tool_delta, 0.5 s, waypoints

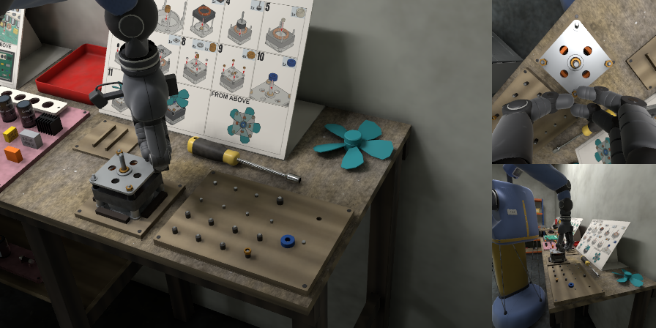R -199 702 922, 0 100 -1, -26 0 97, 0, tips 0 -12 159, 15 13 161, -15 6 157. Camera 766, -5 62 79, 100 7 0

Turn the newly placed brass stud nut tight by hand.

R503495501500500607500t500507496i500490495m500498499
